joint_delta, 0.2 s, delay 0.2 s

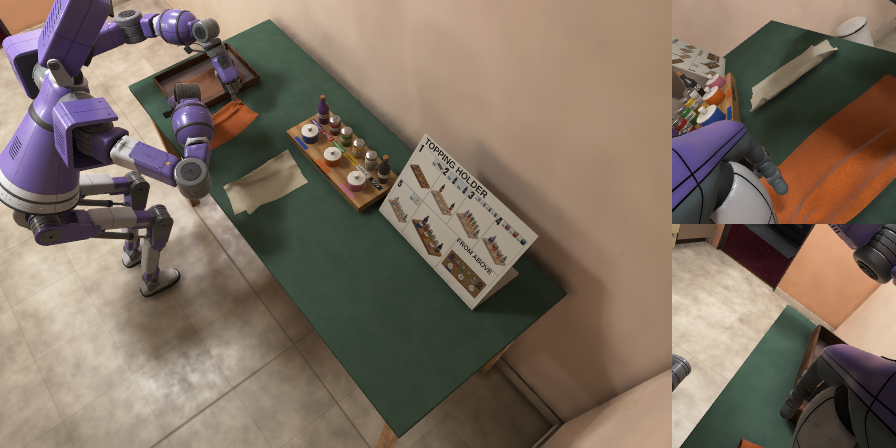R joints 103 64 -65 134 100 -65 -24, 365 -105 62, 0 0 -100, 0 100 0, 22, tips 15 21 125, 15 73 125, 6 44 74, -10 40 66. L joints 116 15 -75 75 99 -67 -35, 558 -90 63, 0 -2 -100, 0 100 -2, 23, tips 15 -21 125, 15 -73 126, 6 -44 74, -10 -40 66. Torso joints 275. Base. Camera 53 -1395 1367, 31 42 -85, 79 -61 -1

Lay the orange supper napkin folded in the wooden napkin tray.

R481492482500457503504499t500500500i500500500m500500499r500500500 L466507503510490532489497t500498500i500502500m500500499r500500499 B500500500
